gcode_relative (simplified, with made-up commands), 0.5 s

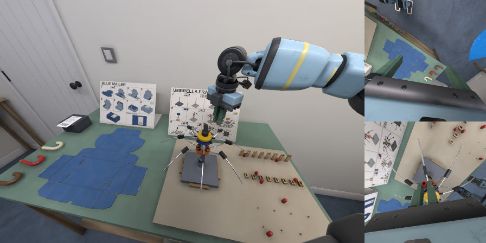R 529 -232 1088, 0 3 -100, -93 -37 -2, 11. L 371 466 1292, 0 0 -100, 0 100 0, 110. Base. Head -12 36. Camera 186 -18 1357, 79 -17 -59, -21 -98 0

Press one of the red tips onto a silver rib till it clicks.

T1 G91 G1 X24.4 Y136.3 Z1.7 A0.6 B0.5 C-23.3 S5.6
